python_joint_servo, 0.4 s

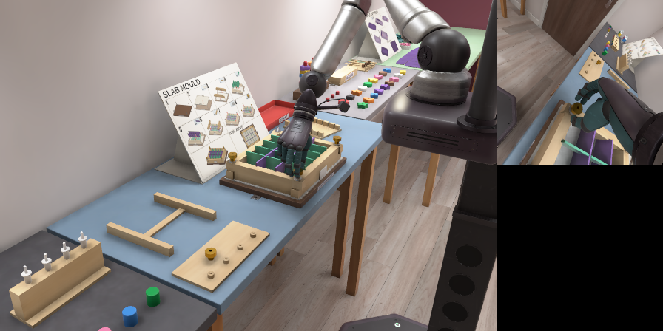R joints 38 66 47 122 -26 13 -78, 357 140 950, 0 0 -100, -6 100 0, 32, tips 15 23 125, 24 70 125, 6 70 125, -10 40 66, -21 39 60. Torso joints 859. Base. Camera -125 1206 1524, 46 -77 -44, -86 -52 1
arm.servo_j([0.664, 1.145, 0.818, 2.131, -0.456, 0.230, -1.361])
arm.gripper.move(0.032)
arm.move_thumb(0.015, 0.023, 0.125)
arm.move_index(0.024, 0.070, 0.125)
arm.move_middle(0.006, 0.070, 0.125)
arm.move_ring(-0.010, 0.040, 0.066)
arm.move_little(-0.021, 0.039, 0.060)
torso.move(0.859)
base.move(0.000, 0.000, 0.000)

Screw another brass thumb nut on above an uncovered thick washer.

arm.servo_j([0.663, 1.145, 0.818, 2.132, -0.455, 0.228, -1.360])
arm.gripper.move(0.022)
arm.move_thumb(0.015, 0.029, 0.125)
arm.move_index(0.024, 0.066, 0.125)
arm.move_middle(0.006, 0.066, 0.125)
